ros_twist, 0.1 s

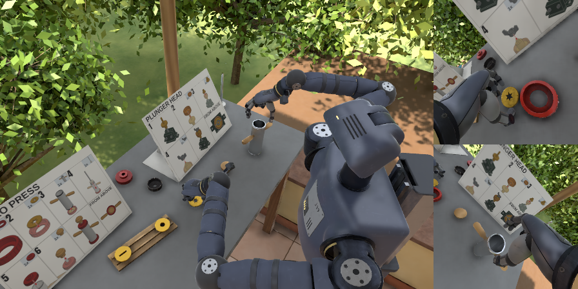R 244 -482 1015, 0 0 -100, 96 -28 0, 75, tips 15 2 124, 24 92 126, 6 92 125, -10 41 66, -21 39 60. L 475 -187 836, 2 -1 -100, -86 50 -2, 40, tips 15 -9 116, 15 -85 117, 6 -44 74, -10 -40 66, -21 -39 59. Base. Camera 384 550 1858, 2 -71 -70, -100 -6 3

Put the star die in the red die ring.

right_twist: {linear: {x: 0.000, y: 0.000, z: 0.000}, angular: {x: 0.00, y: 0.00, z: 0.00}}
right_gripper: {position: 0.074}
right_thumb: {thumb_x: 0.000, thumb_y: 0.000, thumb_z: 0.000}
right_index: {index_x: 0.000, index_y: 0.000, index_z: 0.000}
right_middle: {middle_x: 0.000, middle_y: 0.000, middle_z: 0.000}
right_ring: {ring_x: 0.000, ring_y: 0.000, ring_z: 0.000}
right_little: {little_x: 0.000, little_y: 0.000, little_z: 0.000}
left_twist: {linear: {x: 0.003, y: 0.006, z: -0.038}, angular: {x: 0.00, y: 0.00, z: 0.00}}
left_gripper: {position: 0.040}
left_thumb: {thumb_x: 0.000, thumb_y: 0.000, thumb_z: 0.000}
left_index: {index_x: 0.000, index_y: 0.000, index_z: 0.000}
left_middle: {middle_x: 0.000, middle_y: 0.000, middle_z: 0.000}
left_ring: {ring_x: 0.000, ring_y: 0.000, ring_z: 0.000}
left_little: {little_x: 0.000, little_y: 0.000, little_z: 0.000}
cmd_vel: {linear: {x: 0.000, y: 0.000}, angular: {z: 0.00}}
